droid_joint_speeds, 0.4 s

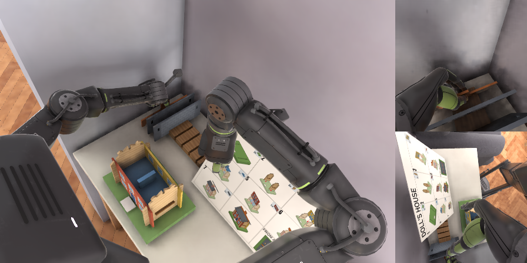R joints 105 43 -77 112 104 -103 -123, 437 -161 1123, 66 18 -73, -70 -19 -69, 96, tips 15 -12 123, 24 106 124, 7 106 125, -10 40 66, -21 39 59. L joints 82 5 -117 38 69 -54 122, 714 126 830, 28 -30 -91, -47 -87 14, 4, tips 15 -34 125, 24 -53 125, 6 -54 126, -10 -41 66, -21 -39 60. Torso joints 423. Base. Camera 7 -214 1744, 56 16 -81, 36 -93 7

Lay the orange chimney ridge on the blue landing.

[0.00, 0.00, 0.00, 0.00, 0.00, 0.00, 0.00, 0.00, 0.000, 0.000, 0.000, 0.000, 0.000, 0.000, 0.000, 0.000, 0.000, 0.000, 0.000, 0.000, 0.000, 0.000, 0.000, 0.07, -0.01, -0.09, 0.14, -0.14, -0.10, 0.18, 1.00, 0.003, -0.028, -0.011, -0.004, 0.014, -0.004, -0.002, 0.014, -0.006, 0.000, 0.000, -0.010, 0.002, -0.002, -0.010, 0.000, 0.000, 0.000, 0.000]
